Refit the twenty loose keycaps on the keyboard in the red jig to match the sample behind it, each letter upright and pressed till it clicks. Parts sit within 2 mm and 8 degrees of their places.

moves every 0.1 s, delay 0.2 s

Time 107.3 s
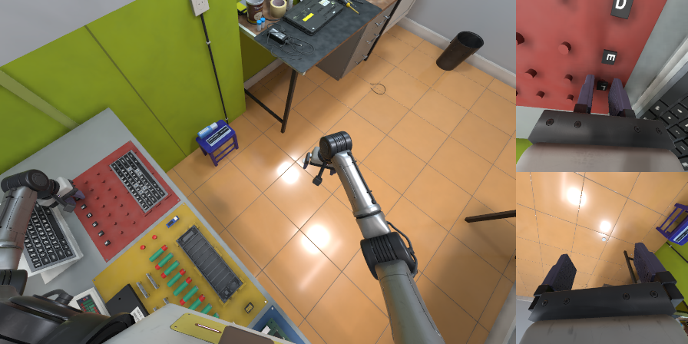C569 R562681324500600500403500526094e584635246 L326690296500600500428500430026e361619226

hold
hold
hold
L500499500500500500494
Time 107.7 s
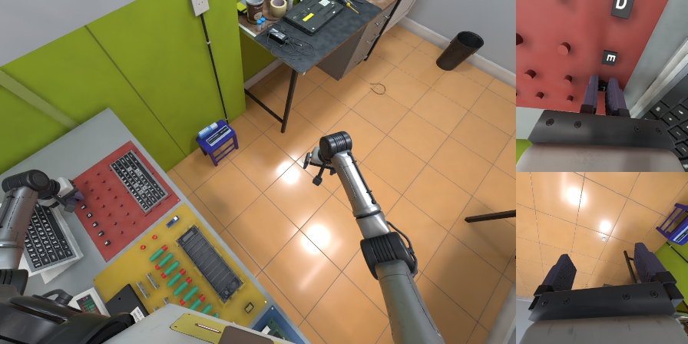C569 R562681324500600500403500526094e584635246 L326690296500600500428500430015e361619226

L500495500
L502490501500498500500
L509490507501486500500
L520492515500473500500
L535495525500462499500
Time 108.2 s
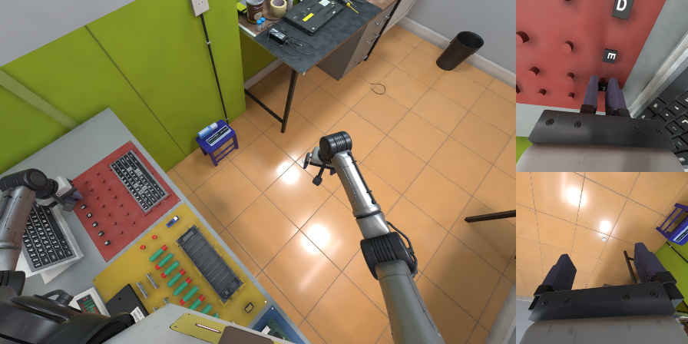C569 R562681324500600500403500526094e584635246 L327687297500600500434500425015e361619225

L545497533500455500500
L553499538500450500500
L556500541500448500500
L555501540500449500500e533527531
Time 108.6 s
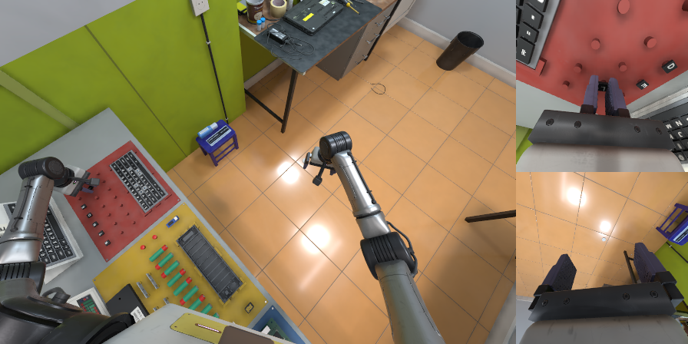C569 R562681324500600500403500526094e584635246 L348685311500600500499500400015e368627232

L550503537500451500500
L539505529501457500500
L528506520501465500500
L515506510500479500500
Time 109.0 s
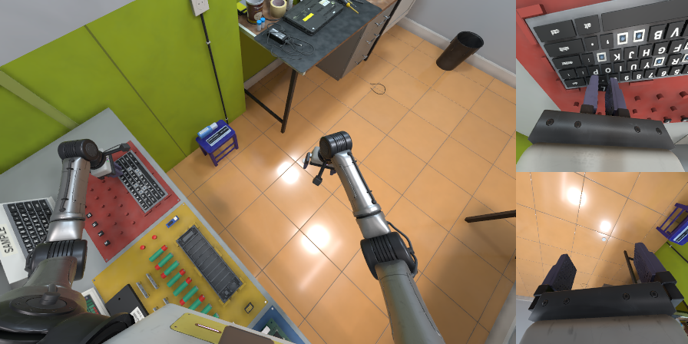C568 R559681326500600500403500525094e582636248 L362687324500600500556500417015e381638244

L505504503
L499502500
hold
hold
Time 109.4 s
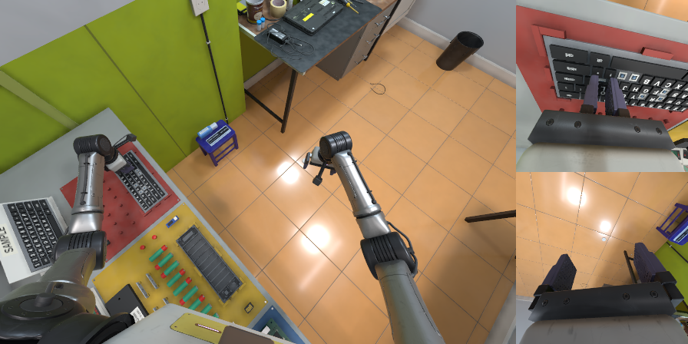C568 R559681326500600500403500525094e582635248 L366688327500600500570500429015e385641247

hold
L500502500
L500504500
L501504500
